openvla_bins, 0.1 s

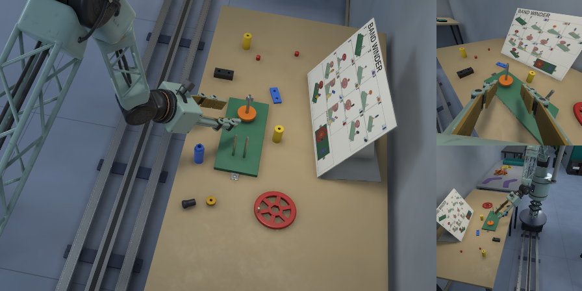R 21 -94 1605, 67 3 74, 50 72 -48, 69. Base. Camera 1331, 7 -59 -80

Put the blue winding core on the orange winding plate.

116 137 118 128 128 128 101 128 128 128
